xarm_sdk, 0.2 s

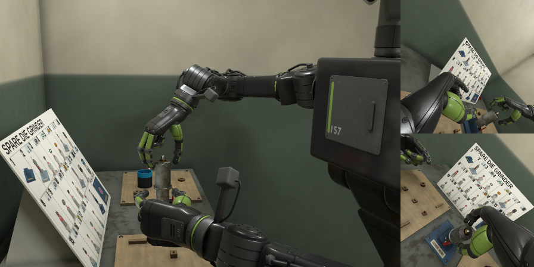R 434 -266 154, -1 0 -100, 99 15 -1, 50, tips 15 14 125, 24 79 126, 6 80 126, -10 40 66, -21 39 59. L 498 -26 163, -18 -98 0, -98 18 0, 25, tips 15 -19 124, 15 -74 125, 7 -43 74, -10 -40 66, -21 -39 59. Base. Camera 651 616 415, -33 -92 -20, -94 33 2
right.set_servo_cartesian([433.7, -266.1, 154.3, -179.3, 0.1, 98.4])
right.set_gripper_position(445)
right.move_thumb(15.0, 14.2, 124.5)
right.move_index(24.1, 79.1, 125.6)
right.move_middle(6.4, 79.9, 125.7)
right.move_ring(-9.9, 40.4, 65.6)
right.move_little(-21.3, 38.9, 59.4)
left.set_servo_cartesian([498.3, -25.7, 162.6, 18.0, -89.9, 61.4])
left.set_gripper_position(218)
left.move_thumb(15.0, -19.2, 124.3)
left.move_index(14.8, -74.4, 125.4)
left.move_middle(6.6, -43.2, 73.9)
left.move_ring(-9.9, -39.9, 65.9)
left.move_little(-21.2, -39.4, 59.1)
base.move(0.0, 0.0, 0.0)

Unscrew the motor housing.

right.set_servo_cartesian([434.6, -265.6, 155.1, -179.2, 0.0, 72.4])
right.set_gripper_position(449)
right.move_ring(-9.9, 40.6, 65.7)
right.move_little(-21.0, 38.9, 59.4)
left.set_servo_cartesian([498.5, -25.7, 162.3, 31.8, -89.8, 47.5])
left.set_gripper_position(216)
left.move_thumb(14.9, -18.5, 124.3)
left.move_index(14.9, -75.0, 125.6)
left.move_middle(6.6, -43.2, 74.0)
left.move_ring(-9.9, -39.8, 65.9)
left.move_little(-20.9, -39.5, 59.1)
